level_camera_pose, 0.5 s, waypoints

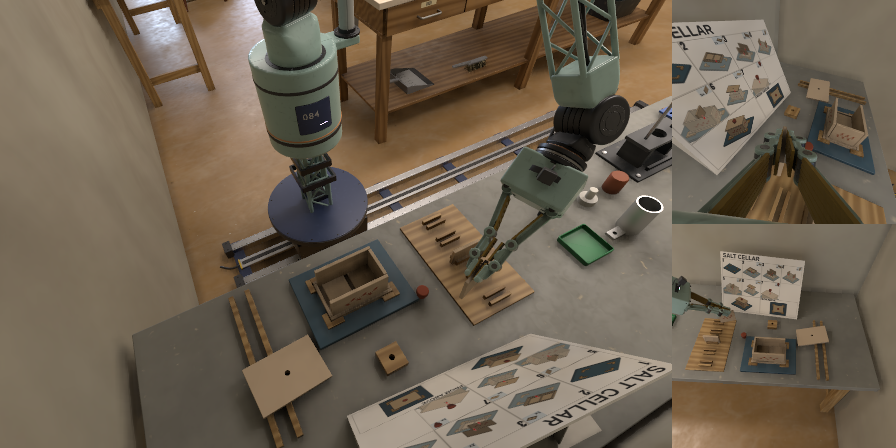R 240 638 360, -57 62 -55, -69 2 73, 7. Camera 1575, -5 79 61, 100 7 0
R560660340443562445431502573007

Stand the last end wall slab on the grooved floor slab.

R521652340484562423402500520000
